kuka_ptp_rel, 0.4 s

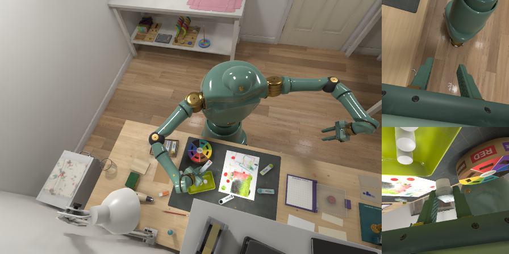R joints 97 60 -90 85 -84 114 -139, 475 -278 858, -44 60 -66, -82 -58 2, 27. L joints 125 80 -108 79 -105 135 19, 436 472 924, -24 -51 -82, -91 42 1, 44. Torso joints 189. Base. Camera 797 -303 2060, -46 1 -89, 18 98 -9

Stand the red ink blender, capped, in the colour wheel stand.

R: PTP_REL {A1 0.01, A2 -0.29, A3 -0.04, A4 -0.30, A5 -0.04, A6 0.07, A7 0.01}
R: GRIP(0.2)
L: PTP_REL {A1 -0.20, A2 -0.29, A3 -0.12, A4 -0.54, A5 0.11, A6 -0.06, A7 -0.31}
SET_base({forward -75.8, left -44.7, turn_left -7.31})
